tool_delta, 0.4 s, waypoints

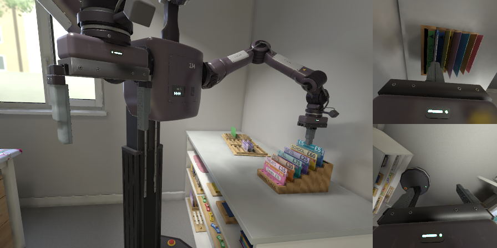R -114 64 274, 0 100 0, -64 0 -77, 110. L 576 218 813, 0 100 0, -99 0 -15, 0. Base. Camera 1198, 1 19 98, 100 -4 0

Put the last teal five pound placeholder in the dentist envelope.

R500500500500500500500 L501500500501500501520 B499500500
